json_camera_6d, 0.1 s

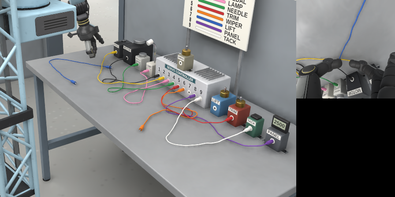R -289 -237 2223, 23 83 51, 4 -53 85, 18, tips 0 -22 158, 30 125 157, 0 20 160, -30 125 157. Camera 866, 4 -89 -45
{"arm": {"position": [-0.289, -0.237, 2.223], "rotation": [-0.972, 0.176, 0.156, 0.040, -0.528, 0.848], "gripper": 0.018, "thumb": [0.000, -0.022, 0.158], "index": [0.030, 0.125, 0.157], "middle": [0.000, 0.020, 0.160], "ring": [-0.030, 0.125, 0.157]}}

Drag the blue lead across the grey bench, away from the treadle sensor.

{"arm": {"position": [-0.293, -0.214, 2.230], "rotation": [-0.971, 0.171, 0.167, 0.053, -0.526, 0.849], "gripper": 0.016, "thumb": [0.000, -0.021, 0.158], "index": [0.030, 0.125, 0.157], "middle": [0.000, 0.019, 0.160], "ring": [-0.030, 0.125, 0.157]}}
